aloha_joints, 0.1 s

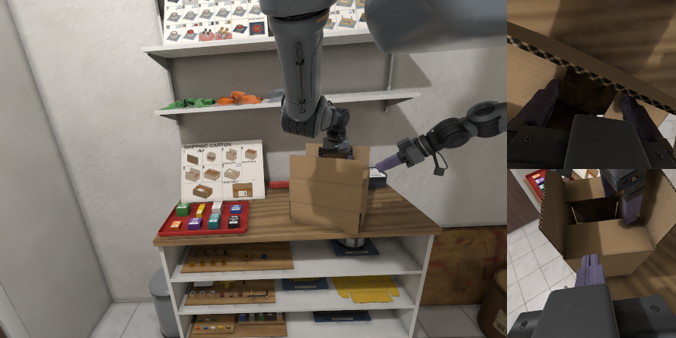R joints 21 43 -53 98 -30 -7 33, 467 -73 246, 36 72 -59, 91 -41 6, 0. L joints 35 -4 -24 53 -29 -73 42, 609 46 201, 19 -4 -98, -17 -98 0, 94. Torso joints 742. Base. Camera -328 284 545, 94 9 -34, 7 -100 -7
[0.607, -0.068, -0.421, 0.924, -0.511, -1.280, 0.736, 1.00, 0.372, 0.750, -0.931, 1.712, -0.521, -0.127, 0.570, 0.00, 0.742, 0.000, 0.000, 0.000]

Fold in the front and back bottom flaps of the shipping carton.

[0.605, -0.066, -0.422, 0.922, -0.510, -1.276, 0.736, 1.00, 0.217, 0.770, -0.951, 1.895, -0.312, -0.338, 0.488, 0.31, 0.742, 0.000, 0.000, 0.000]
